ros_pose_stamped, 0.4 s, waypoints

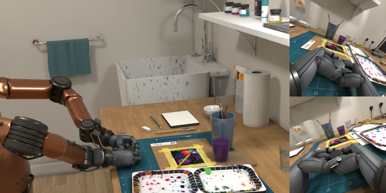R 583 -90 27, 47 80 -38, 86 -50 1, 21, tips 14 21 104, 15 51 104, 3 57 105, -9 38 48. L 582 -107 48, 27 -92 -29, -96 -29 0, 16, tips 12 -17 103, 15 -51 104, 5 -40 52, -8 -36 46. Camera 434 -1484 656, 14 95 -28, 99 -16 -6
right_pose: {position: {x: 0.5831, y: -0.0896, z: 0.0267}, orientation: {x: -0.718, y: -0.417, z: -0.486, w: 0.273}}
right_gripper: {position: 0.0213}
right_thumb: {thumb_x: 0.0140, thumb_y: 0.0205, thumb_z: 0.1037}
right_index: {index_x: 0.0154, index_y: 0.0515, index_z: 0.1043}
right_middle: {middle_x: 0.0030, middle_y: 0.0573, middle_z: 0.1050}
right_ring: {ring_x: -0.0088, ring_y: 0.0376, ring_z: 0.0479}
left_pose: {position: {x: 0.5815, y: -0.1066, z: 0.0476}, orientation: {x: 0.646, y: -0.480, z: 0.475, w: 0.356}}
left_gripper: {position: 0.0157}
left_thumb: {thumb_x: 0.0120, thumb_y: -0.0171, thumb_z: 0.1034}
left_index: {index_x: 0.0146, index_y: -0.0510, index_z: 0.1040}
left_middle: {middle_x: 0.0052, middle_y: -0.0397, middle_z: 0.0520}
left_ring: {ring_x: -0.0082, ring_y: -0.0359, ring_z: 0.0464}

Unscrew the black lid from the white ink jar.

right_pose: {position: {x: 0.5825, y: -0.0890, z: 0.0238}, orientation: {x: -0.724, y: -0.405, z: -0.489, w: 0.269}}
right_gripper: {position: 0.0054}
right_thumb: {thumb_x: 0.0139, thumb_y: 0.0651, thumb_z: 0.0775}
right_index: {index_x: 0.0166, index_y: 0.0324, index_z: 0.0952}
right_middle: {middle_x: 0.0042, middle_y: 0.0345, middle_z: 0.0911}
right_ring: {ring_x: -0.0087, ring_y: 0.0364, ring_z: 0.0471}
left_pose: {position: {x: 0.5879, y: -0.1068, z: 0.0479}, orientation: {x: 0.707, y: -0.382, z: 0.523, w: 0.285}}
left_gripper: {position: 0.0011}
left_thumb: {thumb_x: 0.0199, thumb_y: -0.0646, thumb_z: 0.0772}
left_index: {index_x: 0.0207, index_y: -0.0150, index_z: 0.0784}
left_middle: {middle_x: 0.0052, middle_y: -0.0383, middle_z: 0.0521}
left_ring: {ring_x: -0.0082, ring_y: -0.0359, ring_z: 0.0465}
